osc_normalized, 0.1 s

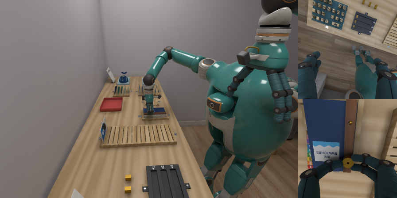R 368 -373 45, -1 0 -100, 14 99 0, 15, tips 0 -17 129, 12 16 131, -12 14 131. L 328 292 407, 0 0 -100, 0 -100 0, 126, tips 0 75 145, 12 -74 147, -12 -74 147. Base. Camera 707 560 580, -31 -86 -40, -94 34 0

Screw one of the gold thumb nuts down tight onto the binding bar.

[0.000, 0.000, 0.000, -0.002, 0.000, -0.056, 0.72, 0.000, -0.008, 0.000, 0.000, 0.008, 0.000, 0.000, 0.007, 0.000, 0.000, 0.000, 0.000, 0.000, 0.000, 0.000, -1.00, 0.000, 0.000, 0.000, 0.000, 0.000, 0.000, 0.000, 0.000, 0.000, 0.000, 0.000, 0.000]
